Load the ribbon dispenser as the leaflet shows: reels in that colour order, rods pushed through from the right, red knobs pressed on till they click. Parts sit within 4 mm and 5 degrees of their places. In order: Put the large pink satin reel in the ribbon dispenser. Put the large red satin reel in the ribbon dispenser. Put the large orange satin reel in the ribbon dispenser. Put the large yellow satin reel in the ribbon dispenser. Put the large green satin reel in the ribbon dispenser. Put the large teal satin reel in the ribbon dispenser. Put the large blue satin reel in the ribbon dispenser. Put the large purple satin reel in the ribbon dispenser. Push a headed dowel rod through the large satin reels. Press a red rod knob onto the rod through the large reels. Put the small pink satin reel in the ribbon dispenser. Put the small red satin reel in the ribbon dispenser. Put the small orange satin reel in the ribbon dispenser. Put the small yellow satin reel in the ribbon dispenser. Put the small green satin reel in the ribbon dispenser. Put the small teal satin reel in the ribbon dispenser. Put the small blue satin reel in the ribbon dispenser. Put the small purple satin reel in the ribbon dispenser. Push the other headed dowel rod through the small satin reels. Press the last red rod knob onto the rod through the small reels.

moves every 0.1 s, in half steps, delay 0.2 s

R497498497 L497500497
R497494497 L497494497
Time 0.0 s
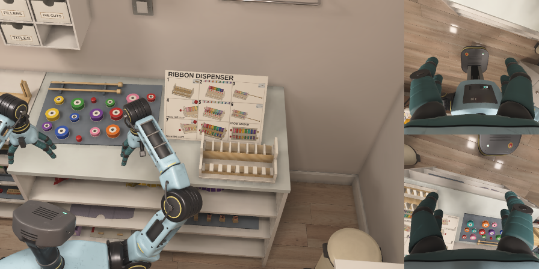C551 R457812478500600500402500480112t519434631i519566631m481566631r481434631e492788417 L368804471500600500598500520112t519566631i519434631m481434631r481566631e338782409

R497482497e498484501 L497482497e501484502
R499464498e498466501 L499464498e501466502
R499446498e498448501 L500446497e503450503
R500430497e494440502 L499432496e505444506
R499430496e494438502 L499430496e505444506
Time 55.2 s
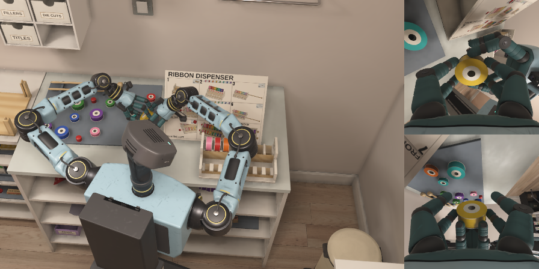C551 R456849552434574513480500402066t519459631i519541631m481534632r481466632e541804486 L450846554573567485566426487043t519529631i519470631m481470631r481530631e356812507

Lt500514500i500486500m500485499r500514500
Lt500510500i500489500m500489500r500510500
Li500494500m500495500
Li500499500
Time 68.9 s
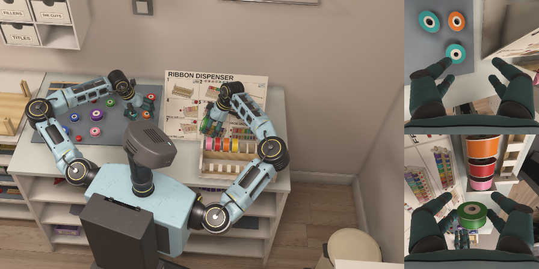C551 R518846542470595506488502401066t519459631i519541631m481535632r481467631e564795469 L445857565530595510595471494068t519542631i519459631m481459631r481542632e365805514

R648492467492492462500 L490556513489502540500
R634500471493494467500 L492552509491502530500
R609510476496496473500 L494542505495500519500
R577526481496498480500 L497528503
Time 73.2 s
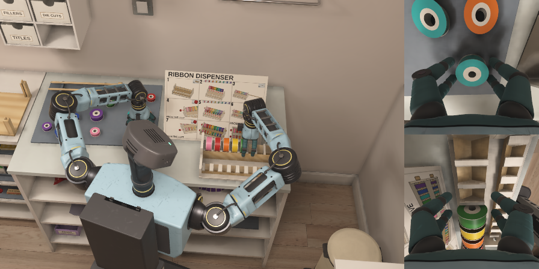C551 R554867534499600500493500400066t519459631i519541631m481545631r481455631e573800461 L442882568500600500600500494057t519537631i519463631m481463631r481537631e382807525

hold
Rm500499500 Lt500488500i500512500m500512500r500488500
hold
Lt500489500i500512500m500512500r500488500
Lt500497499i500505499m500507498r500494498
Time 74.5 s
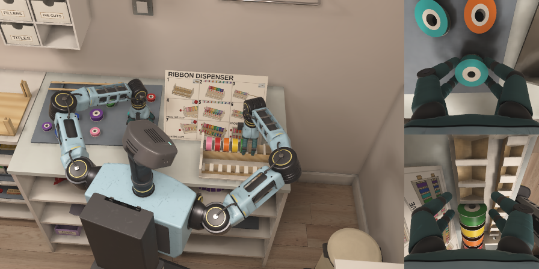C551 R554865534499600500493500400066t519459631i519541631m481542631r481458631e573799460 L442880568500600500600500494038t519527630i519472631m481471631r481529631e381806525

R417460506505506537500 L571430457494506461500e483488488
R403470507505508545500 L585434449493508454500
R394476509506508549500 L592438445492508449500
R388478509508510551500e502516506 L594440444491508448500
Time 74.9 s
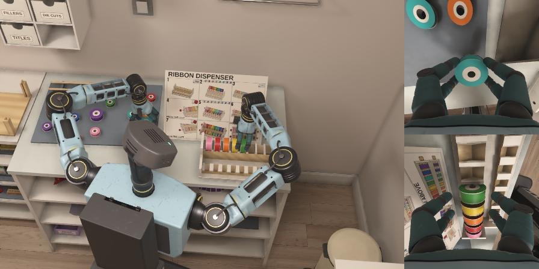C551 R545857535488599502492501400066t519459631i519541631m481542631r481458631e572798460 L449869564513599499599487492038t519527630i519472631m481471631r481529631e379804523

R385478508508510551500 L595440443493508447500
R385478508508510551500 L595440443491508445500
R388478509508508551500 L597440442491508445500
R393482508506508549500 L595440443491510445500
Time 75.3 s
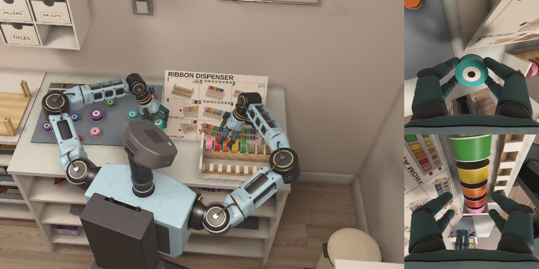C551 R528854537464593506487501401066t519459631i519541631m481542631r481458631e573800461 L465860556538592494592461489038t519527630i519472631m481471631r481529631e376805522

R407484506506508542500 L595444446492508449500e509514508
R427488503504506533500 L593452450495506455500e520510512
R452490501503504523500 L591464457495504465500e535504518
R473494499 L587478465497504477500
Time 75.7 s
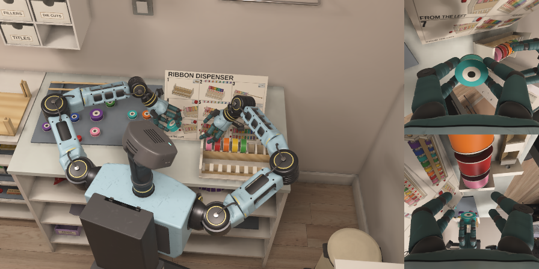C551 R511850539443581511482501402066t519459631i519541631m481542631r481458631e573804462 L480851547562578488577437487038t519527630i519472631m481471631r481529631e376807522

L575488475
L559494483
L540496488
hold
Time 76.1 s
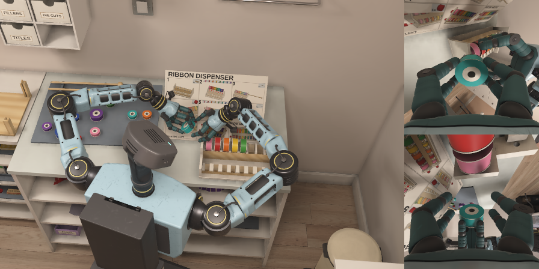C551 R505849539435575513480500402066t519459631i519541631m481542631r481458631e573805462 L494846542572568485567427486038t519527630i519472631m481471631r481529631e382807525

hold
hold
hold
Rm500493500r500508500
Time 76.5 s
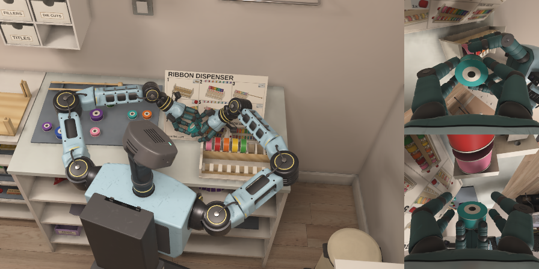C551 R505849539435575513480500402066t519459631i519541631m481542631r481458631e573806462 L499846541572567485566426486038t519527630i519472631m481471631r481529631e386807527

Rm500488500r500512500
hold
Rm500492500
Rm500487499r500509500 Lt499488497i501521493m501523493r501478493
Rm500486499r500511500
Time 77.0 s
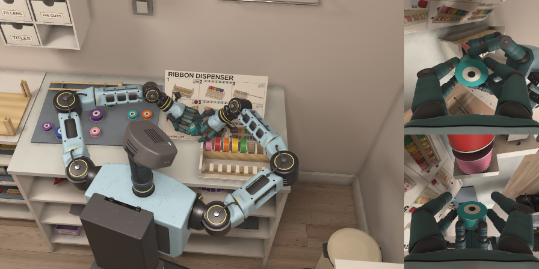C551 R505849539435575513480500402066t519459631i519541631m481536631r481465631e573806462 L499846541573567485566426486038t519527630i519472631m481471631r481529631e386807527

Rr500512500
Rr500514499
Rr500516498
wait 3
R499500498
hold
R497502497
hold
Li501521493m501523493r501478494
hold
hold
R499500498 Lt500494499i501511498m501512498r501489498
Lt500501500i500500501m500501500r500500499
Lt500502500i500498500m500498500r500502500
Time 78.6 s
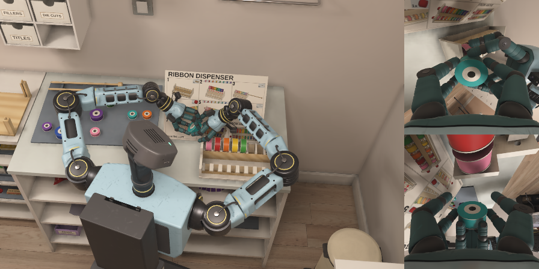C551 R505849539435575513480500402066t519459631i519541631m481536632r481467632e574806462 L499846540573567485566426487038t519527630i519472631m481471631r481529631e386807527

Lt500504500i500496500m500496500r500504500
Lt500508500i500493499m500493499r500508500
Lt500508500i500492499m500493499
Lt500506501m500494500r500505501
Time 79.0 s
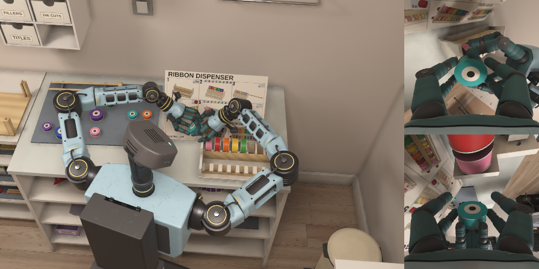C551 R505849539435575513480500402066t519459631i519541631m481536632r481467632e573806462 L499846541573567485566426487045t519530630i519468631m481467631r481531631e386807527

Li500498500m500499500r500502500
L494496499
L487488500m500502500
R503498497 L470478504
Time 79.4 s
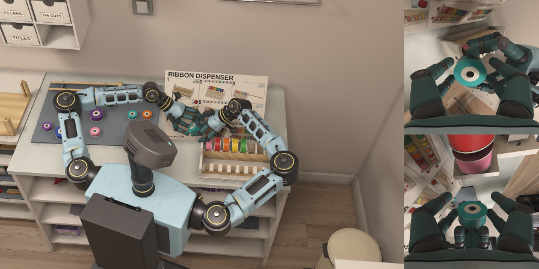C551 R505849539435575513480500402066t519459631i519541631m481536632r481467632e573806462 L499846541573567485566426486059t519537631i519462631m481461631r481537631e386807527

R510498497500500497500 L449466508501500502500
R529494494498498488500 L425466512502498506500
R556492493498496478500 L400476514502498512500
R586488492495494468500 L381494515501498517500
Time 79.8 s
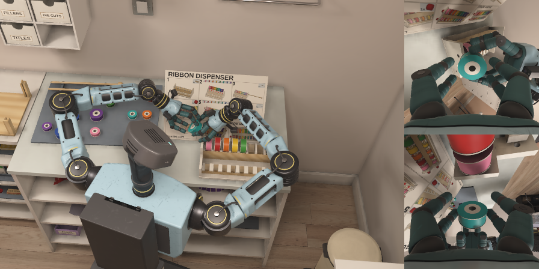C551 R506849539435575513481500402066t519459631i519541631m481536632r481467632e574806462 L494842542572567485566426486058t519537631i519463631m481463631r481537631e382807525

R611488487493494459500 L366510516502498522500
R628486486493492454500e496462488 L359522517503496526500e427508451
R635484485492492449500 L355528518503496529500e430508449
R639484484493490447500 L355530518503496529500
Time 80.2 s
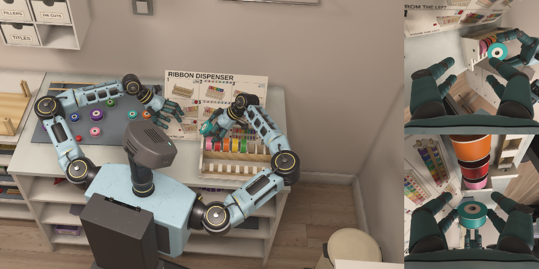C551 R517848538446583510483501401066t519459631i519541631m481536632r481467632e574803461 L478841544568572487571431487058t519537631i519463631m481463631r481537631e371807520

R639484484493490447500 L353532519503496529500
R638486486493490447500 L352532518503496529500
R635488485492492449500 L352532518503496529500
R621496487493492454500 L352532518503496529500
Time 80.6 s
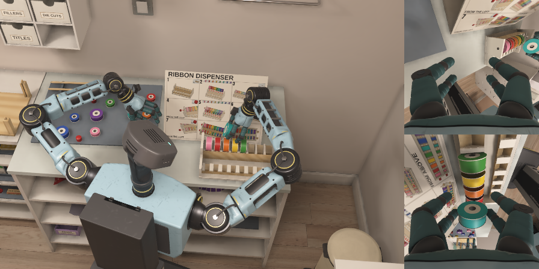C551 R541846536472596505489502401066t519459631i519541631m481536632r481467632e573797458 L453846548557582490581443487058t519537631i519463631m481463631r481537631e360809511

R598508487494494461500 L352532518501496530500
R569524490496496473500 L352534518502496532500
R539540494 L352534518502496532500
R519552495 L352534518504496530500
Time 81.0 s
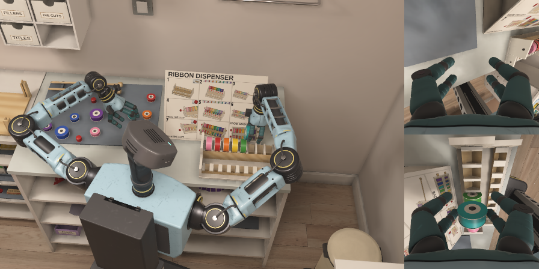C551 R559846534494600501493501400066t519459631i519541631m481536632r481467632e573795458 L430851551545589493588455489058t519537631i519463631m481463631r481537631e352814502

R507554496 L352532518503496529500
R503548497500500497500 L352532518503496529500
R500538497 L352532518503496529500
R500526497 L352532518504496530500
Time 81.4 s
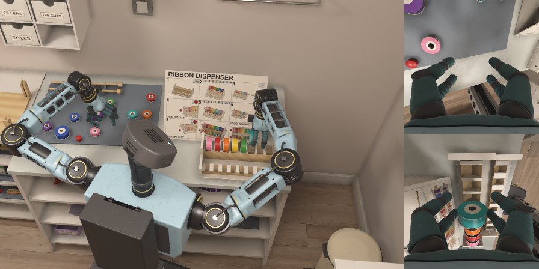C551 R563853534499600500494500400066t519459631i519541631m481536632r481467632e574797458 L410856554533594495594467490058t519537631i519463631m481463631r481537631e347817495

L352532518504496530500
L353532516502496532500
L355532518504496530500e495512481
Re497496503 L366534516503496529500e496514488
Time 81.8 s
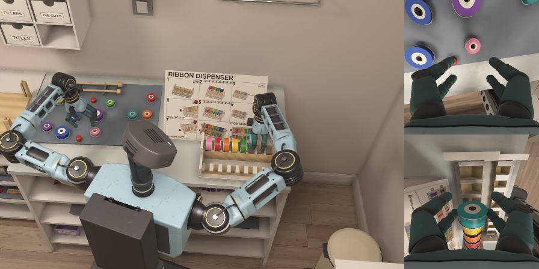C551 R563858534500600500494500400066t519459631i519541631m481536632r481467632e574799458 L384862557518598498598482492058t519537631i519463631m481463631r481537631e344819489

L382538514503496523500
L412536510502498519500
L444532504
L470522501502500509500
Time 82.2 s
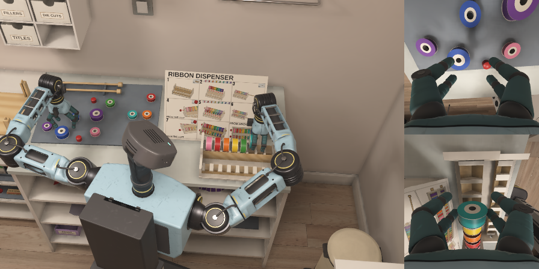C551 R563858534500600500494500400066t519459631i519541631m481536632r481467632e574798458 L363868560505600499600495493058t519537631i519463631m481463631r481537631e343821486

L487512500
L496506498
hold
hold
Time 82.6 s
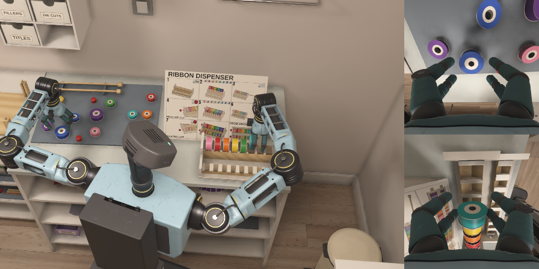C551 R563858534500600500494500400066t519459631i519541631m481536632r481467632e574798458 L358871561500600500600500494058t519537631i519463631m481463631r481537631e343822486

hold
hold
hold
hold
R503500497
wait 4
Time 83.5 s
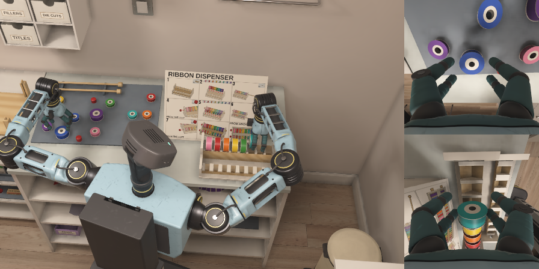C551 R563858534500600500494500400066t519459631i519541631m481536632r481467632e574798458 L358872561500600500600500494058t519537631i519463631m481463631r481537631e343822486

R503506497 L503510495
R504516499 L505524493
R504530499 L504540492
R502538499 L502546493
R502538499 L502544496
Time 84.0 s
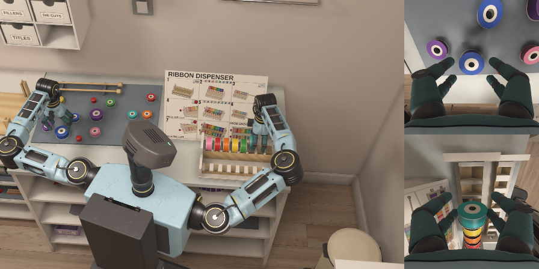C551 R563859534500600500494500400066t519459631i519541631m481536632r481467632e574798458 L358873560500600500600500494058t519537631i519463631m481463631r481537631e343822485

R500530497 L500536497
L500522497
L500512497
hold
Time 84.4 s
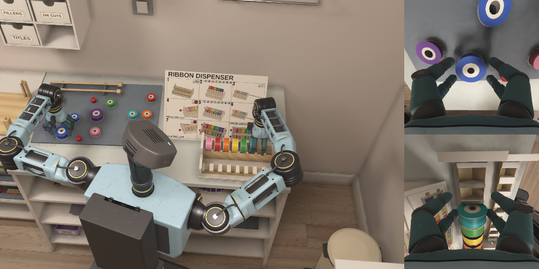C551 R564865534500600500494500400066t519459631i519541631m481536632r481467632e575801458 L358880560500600500600500494058t519537631i519463631m481463631r481537631e343823485

hold
hold
hold
Rm500507500r500489500
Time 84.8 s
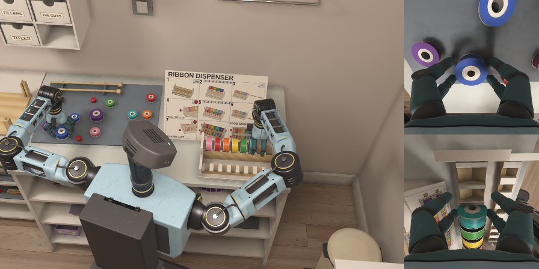C551 R563866534500600500494500400066t519459631i519541631m481536632r481467632e575801458 L358882560500600500600500494058t519537631i519463631m481463631r481537631e343823485

Rm500511500r500483499
Rm500514499r500483499
Rm500506499r500492499
Rm500499499r500502499
Rm500495500r500506500
